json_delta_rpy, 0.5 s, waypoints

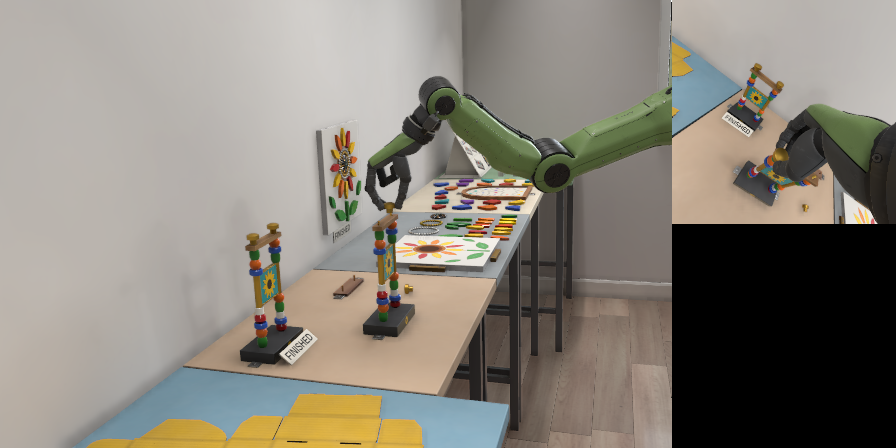R 607 -533 277, -2 1 -100, 53 -85 -2, 16, tips 15 31 124, 23 63 125, 6 61 125, -10 43 56. Base. Camera 1554 459 554, -62 -76 -22, -77 64 -6

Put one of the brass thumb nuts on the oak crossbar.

{"arm": {"position": {"x": -2.2, "y": -34.6, "z": -10.8}, "rotation": {"roll": 0.2, "pitch": -1.7, "yaw": -4.6}, "grip": 0.01, "thumb": {"thumb_x": 1.4, "thumb_y": 14.0, "thumb_z": -4.0}, "index": {"index_x": -0.6, "index_y": -7.5, "index_z": -2.8}, "middle": {"middle_x": -0.2, "middle_y": -5.7, "middle_z": -2.9}, "ring": {"ring_x": 0.0, "ring_y": 0.0, "ring_z": -0.1}}}
